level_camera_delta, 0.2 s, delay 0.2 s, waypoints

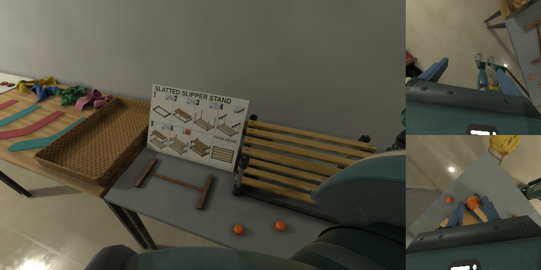R 485 389 216, 22 94 -26, -75 -1 -66, 42. L -447 262 114, 0 100 0, 90 0 43, 110. Base. Camera 1407, 0 67 74, 100 0 0

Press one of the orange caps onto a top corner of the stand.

R500488500500498500500 L500500500 B500500500
